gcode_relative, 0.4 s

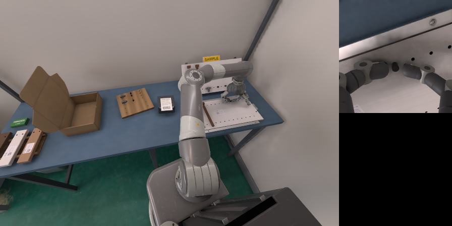R 441 -567 26, -6 -11 -99, -52 -85 12, 19, tips 0 -22 157, 30 120 161, 0 20 160, -30 116 164. Base. Head -23 53. Camera 9 127 746, 56 -24 -79, -39 -92 0

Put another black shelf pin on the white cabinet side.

G91 G1 X7.2 Y32.1 Z35.5 A-5.0 B-6.8 C0.3 S19.4
M100 (index) 0.0 2.0 -1.9
M100 (ring) 0.0 2.8 -2.4
